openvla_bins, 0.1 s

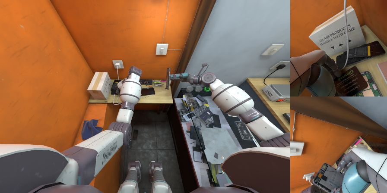R 198 -154 749, -100 -1 0, 0 -20 98, 52, tips 21 25 153, 30 95 154, 6 98 155. L -194 -48 918, 0 56 83, 95 -25 17, 50, tips 22 -21 153, 30 -89 154, 6 -94 155. Camera 1526, 0 -55 -83

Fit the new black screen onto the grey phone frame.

128 128 128 128 128 128 79 128 128 128 128 128 128 128 128 128 128 127 127 128 128 128 75 128 128 128 128 128 128 128 128 128
